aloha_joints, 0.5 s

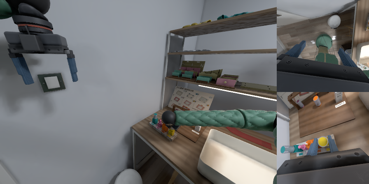R joints 89 72 -101 132 42 -99 132, 638 -453 124, 40 -55 -73, -90 -38 -21, 32. L joints 130 48 -86 120 -49 104 -101, 498 153 563, 0 0 -100, 0 -100 0, 110. Torso joints 608. Base. Camera 150 -27 627, 90 -26 -35, -27 -96 0
[2.271, 0.834, -1.498, 2.100, -0.854, 1.813, -1.767, 1.00, 1.552, 1.258, -1.771, 2.296, 0.734, -1.730, 2.310, 0.29, 0.608, 0.000, 0.000, 0.000]

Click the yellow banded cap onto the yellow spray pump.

[2.271, 0.834, -1.498, 2.100, -0.854, 1.813, -1.767, 1.00, 1.559, 1.246, -1.737, 2.224, 0.921, -1.708, 2.189, 0.20, 0.608, 0.000, 0.000, 0.000]
